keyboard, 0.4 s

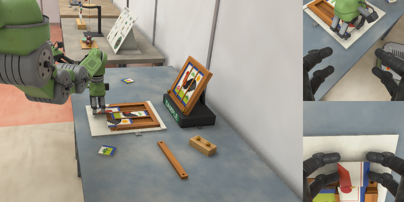R -203 697 1284, 0 100 0, -28 0 96, 37, tips 18 -26 131, 18 26 131, -18 31 132, -18 -31 132. L -355 566 1361, 61 70 -37, -52 0 -85, 70, tips 18 43 145, 18 -43 145, -18 -43 145, -18 42 146. Base. Camera 1510, 3 44 90, 100 -7 0

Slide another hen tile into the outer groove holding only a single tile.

R> d2 s3 middle 0 0 -1 ring 0 1 -1 L> x1
